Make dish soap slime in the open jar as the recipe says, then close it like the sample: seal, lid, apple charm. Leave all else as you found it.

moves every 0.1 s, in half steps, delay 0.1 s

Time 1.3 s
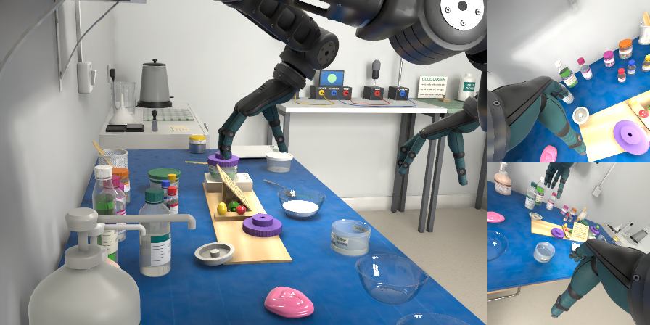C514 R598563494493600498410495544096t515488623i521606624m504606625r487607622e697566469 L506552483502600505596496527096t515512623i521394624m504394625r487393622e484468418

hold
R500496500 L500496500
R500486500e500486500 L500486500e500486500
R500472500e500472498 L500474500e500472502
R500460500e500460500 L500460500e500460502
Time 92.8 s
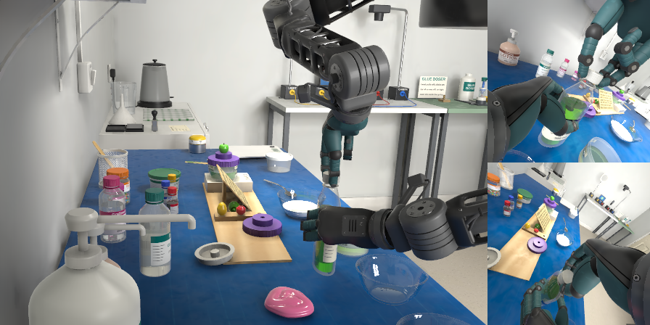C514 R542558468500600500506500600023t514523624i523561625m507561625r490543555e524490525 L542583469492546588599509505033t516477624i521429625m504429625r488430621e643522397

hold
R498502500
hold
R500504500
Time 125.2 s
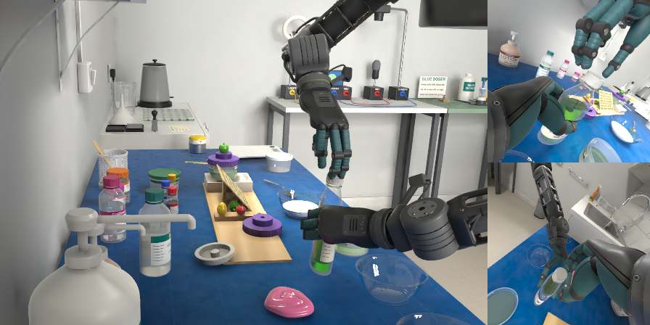C514 R539552469503600496515496401054t514512625i524582625m507581625r490540566e542506585 L542583469491546588599511505033t514477625i521429625m504428626r488429621e644522398

R445496549481552485500
R445500549479556485500
R452500546479560483500
R462500540479560483500
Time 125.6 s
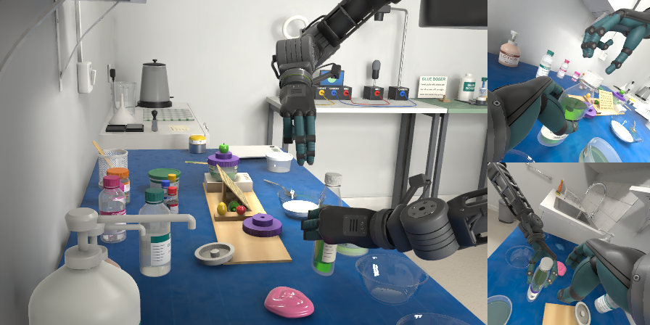C514 R528551478509598480476483405054t514512625i524582625m507581625r490540566e554504599 L542583469491546588599510505033t515477625i521429625m504429626r488430621e644522398

R471500534479560483500 Lt503465488
R483500527479560485500
R495500521479560485500
R507500516479560485500
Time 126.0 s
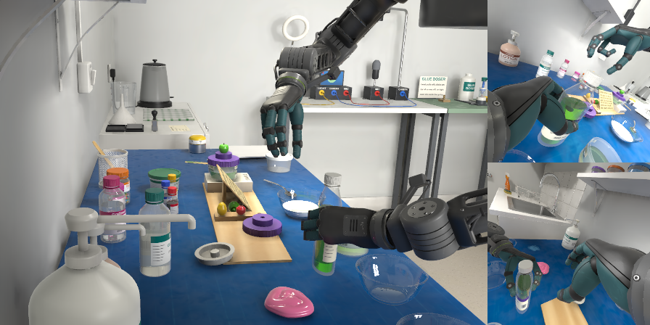C514 R522550484508592461435475428054t514512625i524582625m507581625r490540566e570507605 L542583469491546588599510505033t516477625i520429625m504429626r488430621e644522398

R514500509479560483500
R524500503477562482500
R531500499477562482500 L502502500
R545502492479562483500
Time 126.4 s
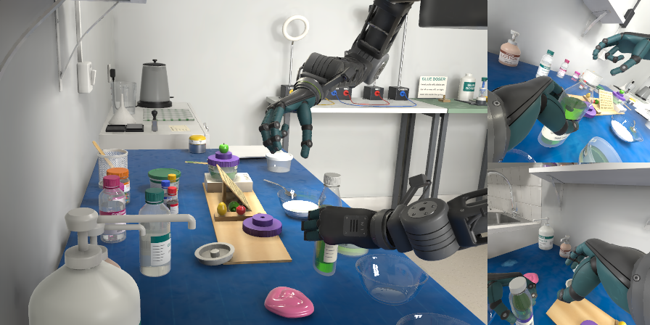C514 R525550485499584445409477467054t514512625i524582625m507581625r490540566e598518598 L543583469491546588599510505033t516477625i520429625m504429626r488430621e644522398

R555500486479562483500
R565498478479562483500
R569498475479560483500e690458353
R570500473481554485500e655438374
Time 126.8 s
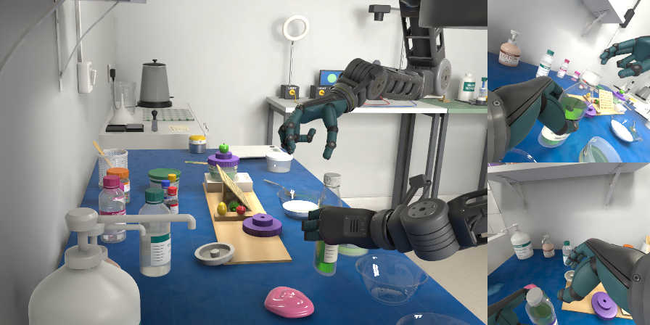C514 R536549483483576437402488513054t514512625i524582625m507581625r490540566e637518572 L543583469491546588599510505033t516477625i520429625m504429626r488430621e644522398

R563500476484546488500e610434407
R550498481488536491500e567450440
R534496487491526494500e536466467
R518498494e513486487
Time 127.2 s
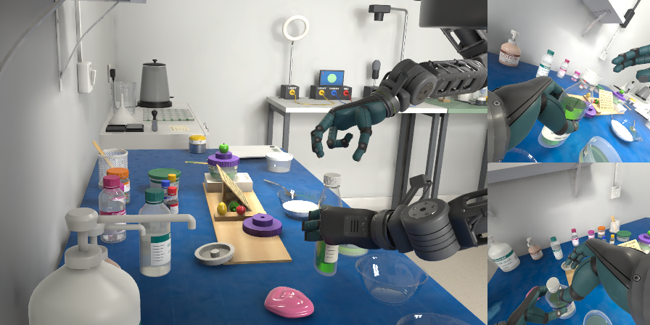C514 R547549478469571437410499543054t514512625i524582625m507581625r490540566e654507557 L543583469491546588599510505033t517477625i520429625m504429626r488430621e644522398

R504498499500504498500e503496497
hold
R498500500500500500500
hold
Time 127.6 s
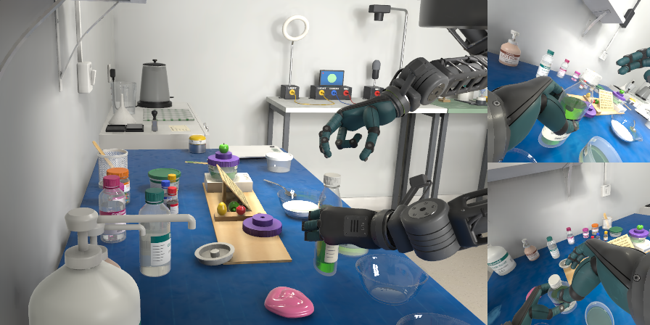C514 R548549478467571437411500546054t514512625i524582625m507581625r490540566e654506557 L543583469491546588599510505033t517477625i520429625m504429625r488431621e644522398

hold
R488512491e479524501
R474524478e454548502
R469536466e437560504
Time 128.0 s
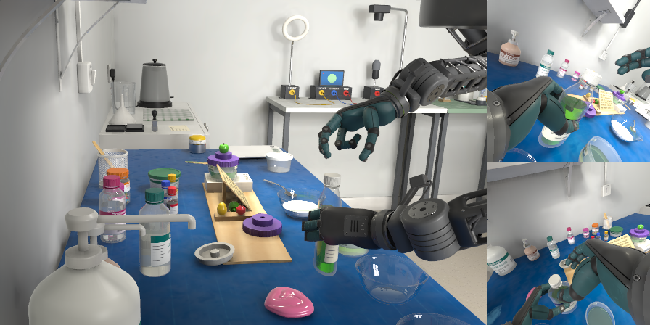C514 R547551477467571437411500546054t514512625i524582625m507581625r490540566e650511557 L543583469491546588599510505033t517477625i520429625m504429625r488431621e644522398

R472542463e431558505
R480538471e437548508
R487526478e450534511
R494514488e472518508
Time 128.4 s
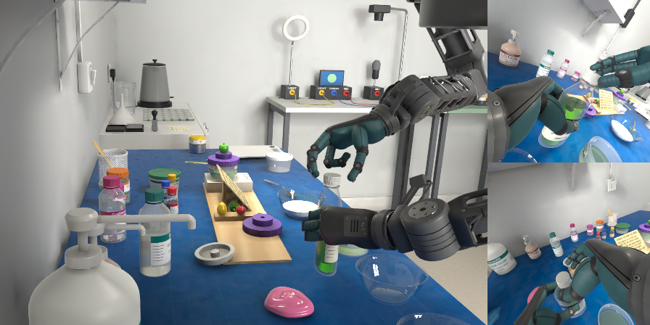C514 R541558470467570437411500546054t514512625i524582625m507581625r490540566e637521558 L543583469491546588599510505033t517477625i520429625m504429625r488431621e644522398

hold
hold
hold
Rt501504500i500495501m500495500
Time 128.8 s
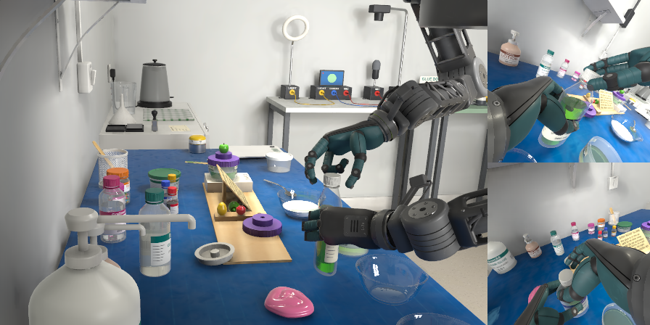C514 R541559468467571437411500546054t514512625i524582625m507581625r490540566e636522559 L543583469491546588599510505033t517477625i520429625m504429625r488431621e644522398

hold
Rt500504500i500495500m500495500
Rt500504500i500494500m500495500
Rt500504500i500494500m500495500
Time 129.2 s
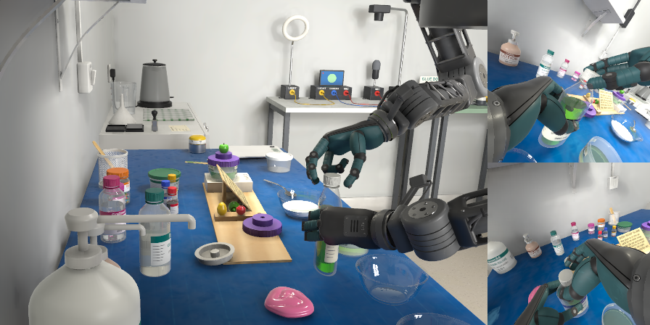C514 R541559469467571437411500546045t515516625i524576626m507576625r490540566e636522559 L543583469491546588599510505033t517477625i520429625m504429625r488431621e644522398

Rt500505500i500494500m500495500
Rt500505500i500494500m500495500
Rt500505500i500494500m500495500
Rt500505500i500494500m500495500
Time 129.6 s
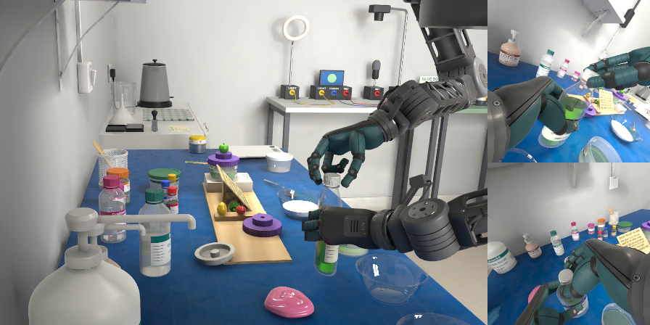C514 R541559469467571437411500546032t515521625i524569626m507569625r490540566e636522559 L543583469491546588599510505033t517477625i520429625m504429625r488431621e644522398

Rt500506500i500493500m500495500
Rt500501500i500493500m500495500
Rt500503499i500497499m500499499
Rt501512497i499495498m499496498r500500499
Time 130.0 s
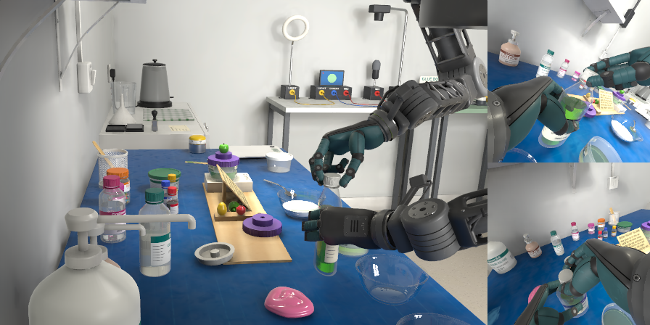C514 R541559469467571437411500546026t515523625i524563627m507565626r490540566e636522559 L543583469491546588599510505033t517477625i520429625m504429625r488431621e644522398

Rt502521494i498493497m499494497r500500497
Rt502525492i498489496m499491496
Rt502523493i498488496m500490496r500500497
Rr500500497 Lt501465487i500518495r499503500
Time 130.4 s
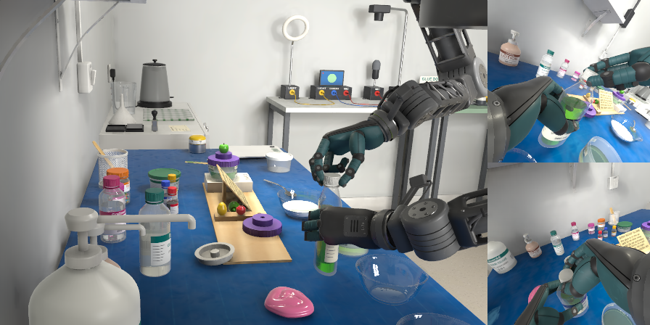C514 R541559468468571437411500546023t515526624i524564626m506565625r490540563e636522559 L543583469491546588599510505033t517477625i520429625m504429625r488431621e644522398

hold
Rr500500497
L500498500
Rr500501497
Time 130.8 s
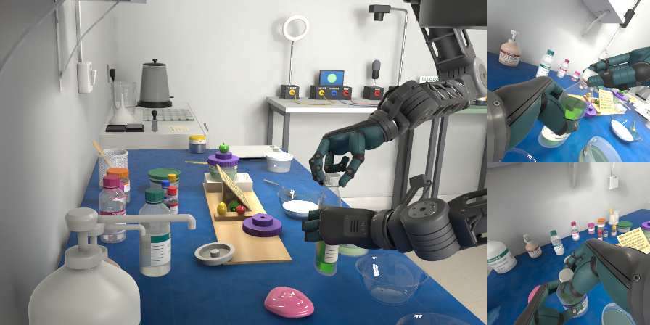C514 R541559468468571437411500546023t515526624i524563626m506565625r490540560e636522559 L543583469491546588599510505033t517477625i521429625m504429626r487431621e644522398

Li500518495r500504499
hold
Rr500501498
hold
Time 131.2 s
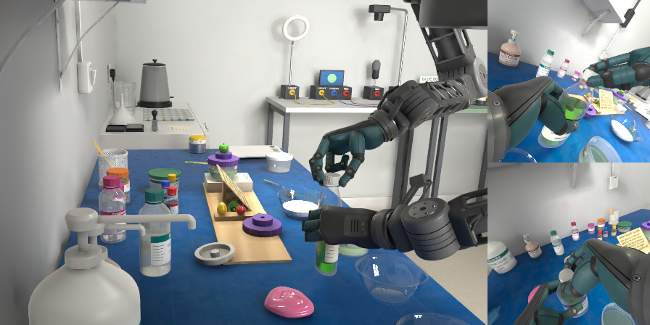C514 R541559469468571437411500546023t515526624i524563626m506564625r490541557e636522559 L543583469491546588599510505033t517477625i521429625m504429626r487431621e644522398

hold
hold
Lt501467488i500517495m500513495
L500500500t500483496i500508498m500506498r500502500
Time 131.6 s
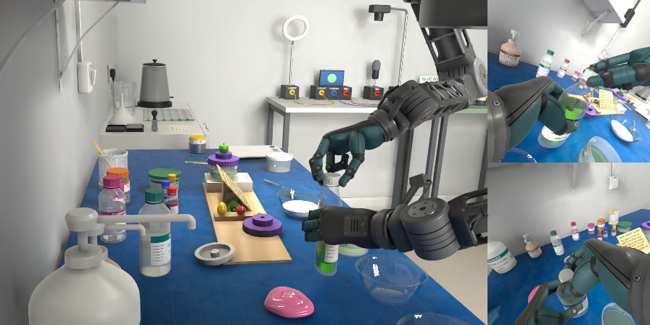C514 R541559469468571437411500546023t515526624i524563626m506564625r490542556e636522559 L543583469491546588599510505033t517477625i521429625m504429626r487431621e644522398

Lt500501500i500499500m501500500r500499500
Lt500502500i500498500m501498500r500498500
Lt500504500i500496500m500496500r500496500
Lt499511499i500489500m500489499r500489500
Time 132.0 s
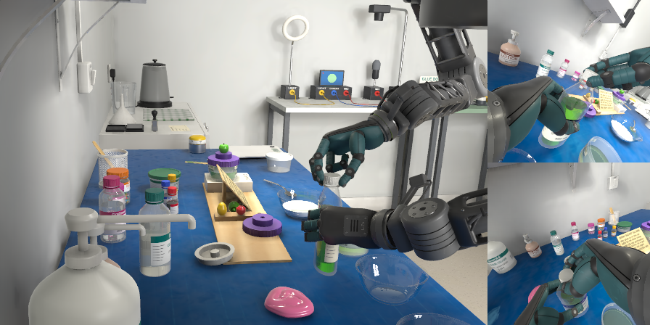C514 R541559469468571437411500546023t515526624i524563626m506565625r490542556e636522559 L543583469491546588599510505038t517480625i522426625m504427626r487429621e644522398

Lt499517499i500483500m500484499r500485500
Lt499512500i499490500m500490500
Lt499505500i499497500r501494500
Lt499499500i500502500r501498500
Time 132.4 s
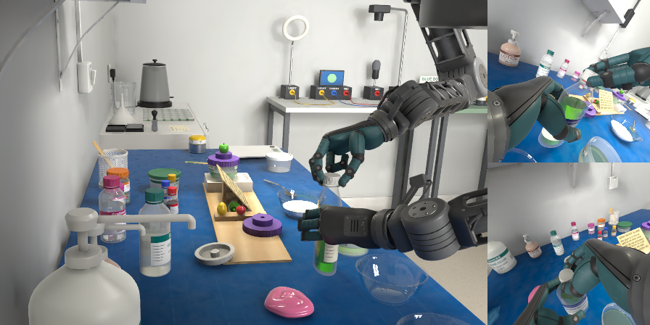C514 R541559469467571437411500546023t515526624i524563626m506565625r490542556e636522559 L543583469491546588599510505067t516494624i521412625m504413625r487414621e644522398

Lm500501500
Lt500499500i500501500
hold
hold
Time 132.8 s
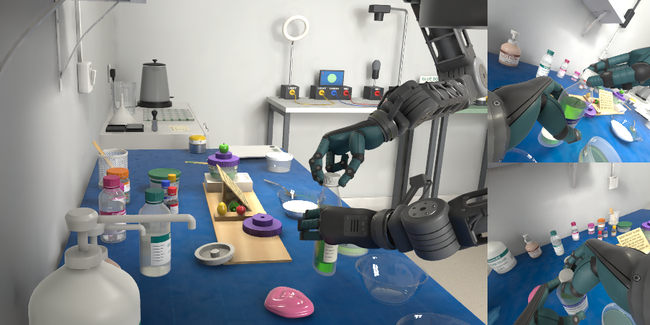C514 R541559469467571437411500546023t515526624i524563626m506565625r490542556e636522559 L543583469491546588599510505064t515493624i521414626m504414625r488414621e644522398

L502494484
L504486466
L506474446
L506464432
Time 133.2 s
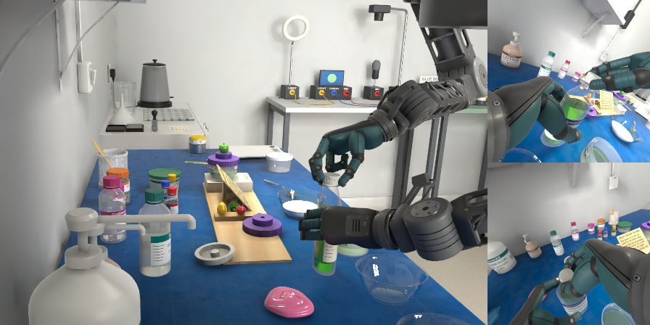C514 R541559469467571437411500546023t515526624i524563626m506565625r490542556e636522559 L543581464491546588599510505064t515493624i521414626m504414625r488414621e646520394

L507460426
R500496502 L507462426
R497480503e487506513 L506468440e512470466
R489464510e469514528 L504476456e508478473
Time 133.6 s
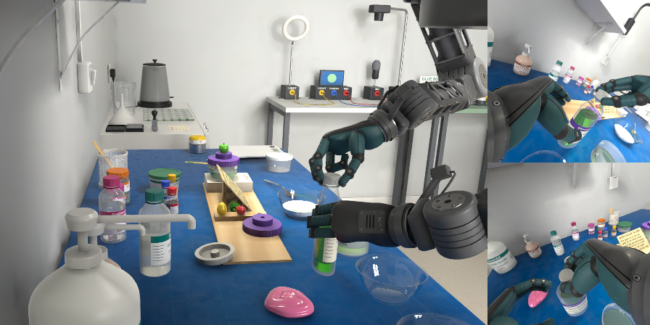C514 R541559469468571437411500546023t515526624i524563626m506565625r490542556e635522560 L545573449491546588599510505064t515493624i521414626m504414625r488414621e649513385

R469456528500498500500e453518542 L501486478e505488487
R450460548500496500500e450516548 Le501496496
R431462568500494500500e446512557
R416464579500494500500e436508563
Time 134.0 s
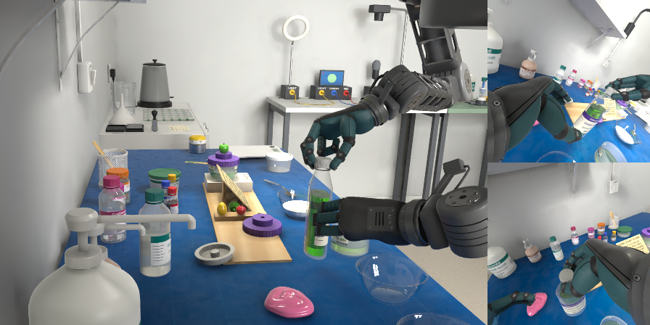C514 R535552474468571437411501545023t515526624i524563626m506565625r490542556e628525566 L545571445491546588599510505064t515493624i521414626m504414625r488414621e650511384

R405466583500492500500e423504568
R397468579502492500500e410500567
R390472567500492500500e400498559
R384474555500492500500e395496547
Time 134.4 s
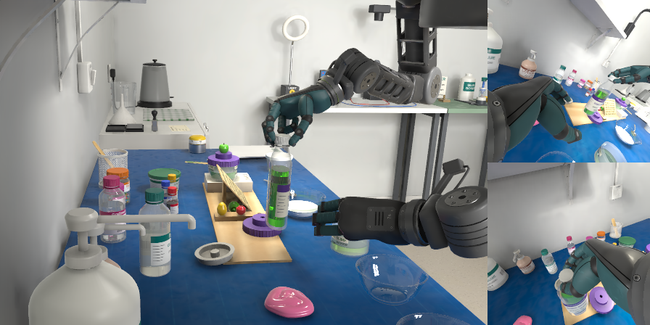C514 R514544492473571435408500539023t514526624i524563626m506565625r490542556e607526583 L545571445491546588599510505064t515493624i521414626m504414625r488414621e650511384

R378480539500492500500e390494532
R373486524500490500500e387494517
R372494505500490500500e386494496
R371498488500490500500e388494478
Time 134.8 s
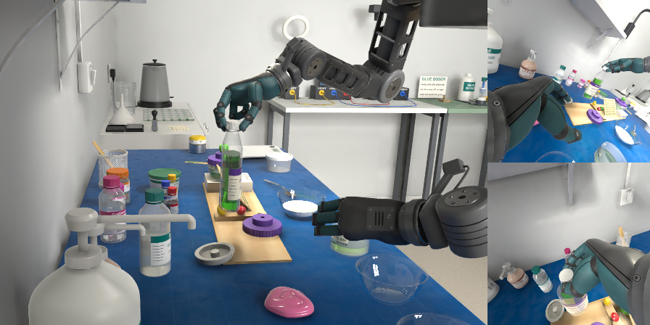C514 R489541499478571433405501532023t514526624i524563626m506565625r490542556e583525587 L545571445491546588599510505064t515493624i521414626m504414625r488414621e650511384

R376504469500492500500e393496459
R381510454500492502500e398494443
R391518438500492502500
R398520427500492500500
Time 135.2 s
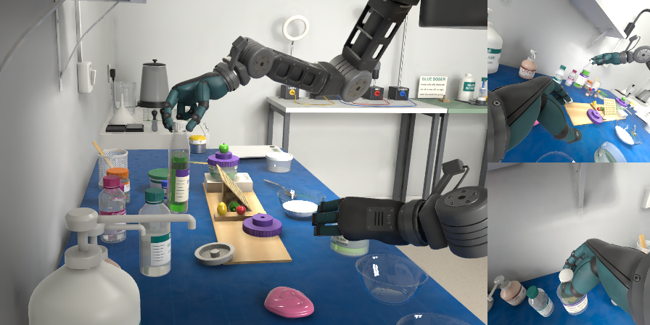C514 R463542492482571432403500526023t514526624i524563626m506565625r490542556e561523576 L545571445491546588599510505064t515493624i521414626m504414625r488414621e650511384

R404524418500492500500
R411526416500492500500
R426534423500494500500t504522494i498487496r500501500
R442538439e445470436
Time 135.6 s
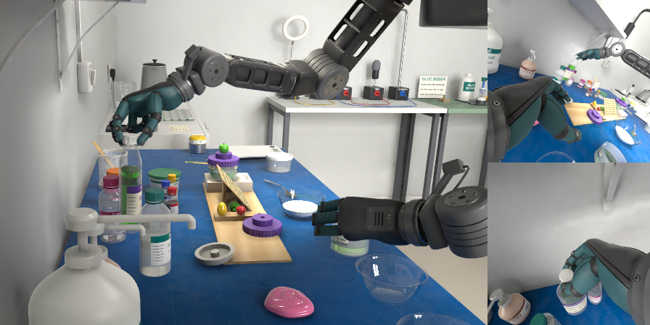C514 R445547477486571431402501520023t514526624i524563626m506565625r490542556e548520562 L545571445491546588599510505064t515493624i521414626m504414625r488414621e650511384

R467546464500498500500e466478461 L500500500
R487546485e489492477
R501532494e501502488
hold
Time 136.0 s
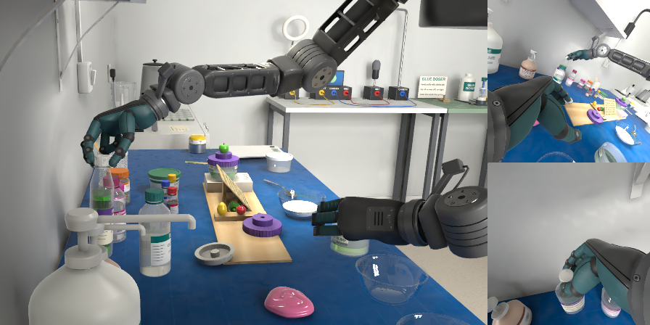C514 R437556468488571430402501518023t515525624i524563626m506564625r490543556e540515552 L545571445491546588599510505064t515493624i521414626m504414625r488414621e650511384

R500500500
hold
hold
R500502500
